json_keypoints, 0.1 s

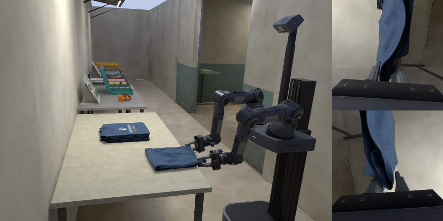R 572 -83 20, 96 24 -17, 17 0 99, 38. L 562 132 18, 97 -17 -17, -18 0 -98, 36. Base. Camera 1069 1489 706, -21 -94 -26, -98 20 4
{"right": {"points": [457.6, -112.7, 39.8, 567.2, -83.4, -8.7, 577.2, -83.4, 48.3]}, "left": {"points": [445.7, 153.3, 38.9, 557.0, 132.4, -9.8, 567.0, 132.6, 45.6]}, "base": [0.0, 0.0, 0.000]}

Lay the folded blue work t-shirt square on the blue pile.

{"right": {"points": [456.3, -112.7, 40.4, 566.3, -83.5, -5.3, 575.3, -83.3, 44.8]}, "left": {"points": [445.0, 153.8, 39.1, 557.1, 133.0, -6.0, 565.8, 133.0, 43.6]}}
